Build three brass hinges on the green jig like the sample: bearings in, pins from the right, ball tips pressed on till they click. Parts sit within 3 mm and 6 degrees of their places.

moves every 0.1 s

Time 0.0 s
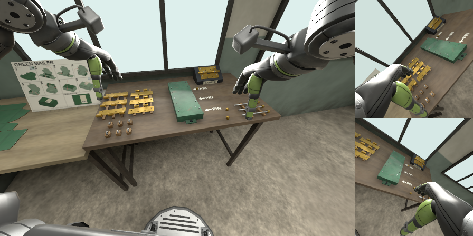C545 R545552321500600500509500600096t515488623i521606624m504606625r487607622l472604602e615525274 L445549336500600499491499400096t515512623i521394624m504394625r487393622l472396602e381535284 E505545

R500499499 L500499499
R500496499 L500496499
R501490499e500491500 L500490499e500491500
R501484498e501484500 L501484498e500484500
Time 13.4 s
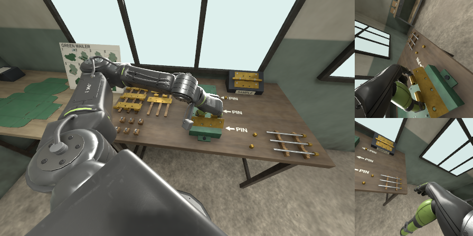C550 R617551261500600500560500580096t515488623i521606624m504606625r487607622l472604602e619539175 L532598337505591542401500512052t515498625i514407626m506455563r490458556l478458551e433553345 E537550

hold
hold
L498498499
hold
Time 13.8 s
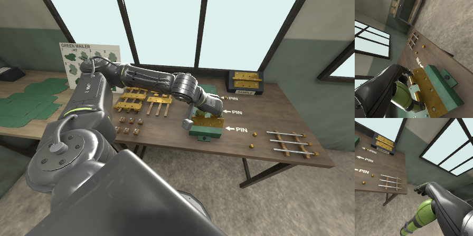C550 R617551261500600500560500580096t515488623i521606624m504606625r487607622l472604602e619539175 L531598337505591542401500512052t515498625i514407626m506455563r490458556l478458551e433553345 E537550

hold
hold
L499506498500501500500
L499513497
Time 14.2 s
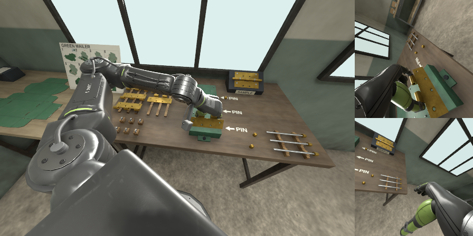C550 R617551261500600500560500580096t515488623i521606624m504606625r487607622l472604602e619539175 L531600337505591542401500513052t515498625i514407626m506455563r490458556l478458551e433553345 E537550

L499513502
L500508507
L500507510
L501509510
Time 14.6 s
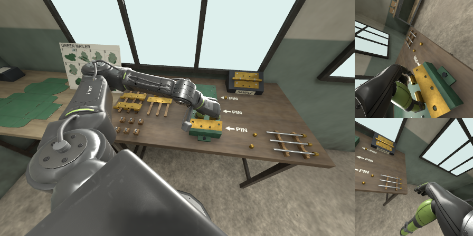C550 R617551261500600500560500580096t515488623i521606624m504606625r487607622l472604602e619539175 L532605340506591542401500513052t515498625i514407626m506455563r490458556l478458551e432555344 E537550

L500511508t500467497i503531499r500499499
L500511505
L500511503
L500511501t500476499i502524500
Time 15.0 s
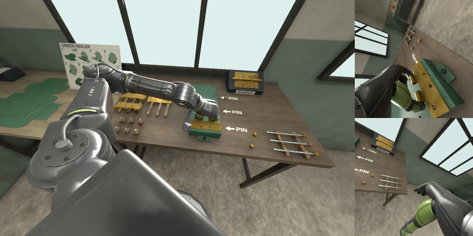C550 R617551261500600500560500580096t515488623i521606624m504606625r487607622l472604602e619539175 L532610342506591542401500513052t515498625i515406626m506455563r490457556l478458551e432558344 E537550

L499508500t500492501i500508501
Lt500501500i500499500
Lt500503500i500497500
L499499499t501504500i500496500
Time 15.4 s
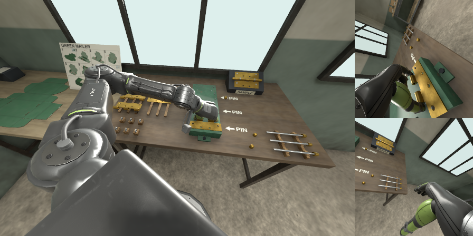C550 R617551261500600500560500580096t515488623i521606624m504606625r487607622l472604602e619539175 L532612342506591542401500513057t514501625i515403626m506455563r490457556l478458551e432559344 E537550

Lt501508499i500493499m500501505r500502504l500500503
Lm500500506l500501503
Li500498500m500500506r500502507l501502506
L499495500t500502500m500500506r500500504
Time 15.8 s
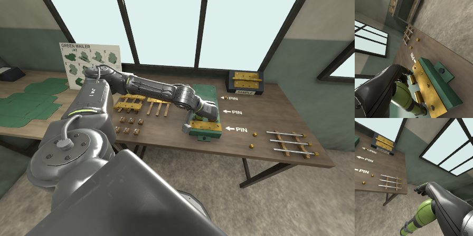C550 R617551261500600500560500580096t515488623i521606624m504606625r487607622l472604602e619539175 L532612342505591542401500513066t515508624i515398625m506456569r490459562l478460556e432559344 E537550

L499483499m500501505r500500502l500500503
L494473501500498499500t500493501i500509501m500501504r500500504l500501503
L481474505498493498500t500489501i500511501e481487493
L468481509496487498500t500490502i500509502m500500499r500500502l501500501e469489488
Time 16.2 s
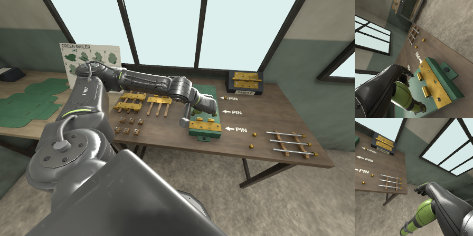C550 R617552261500600500560500580096t515488623i521606624m504606625r487607622l472604602e618540175 L527603344504591541400502506053t515501625i515408626m506457574r490459566l478461559e428556343 E537550

L461490512496484497500t500497499i500502499m500500501r500500501l501500500e464494483
L458499513496483497500t500499499m500500501e461499479
L458501514495483497500t500501499i500499499m500500501
L459501513495483497500t499498500i500502500
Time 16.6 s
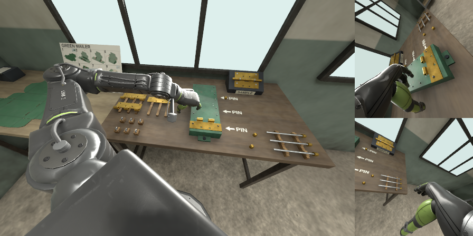C550 R617551261500600500560500580096t515488623i521606624m504606625r487607622l472604602e619539175 L509602350499594534402506480051t515499624i515408625m506457574r490459566l479461559e412554334 E537550

L459501513495482497500t500485500i501515500m500500498r500500498l500499498
L458501513496482498500t500498500i500502500m500500499r500501500l500499500
L458501514496482498500i500497500m500500501l500500501
L459501514495483497500m500500501r500500501
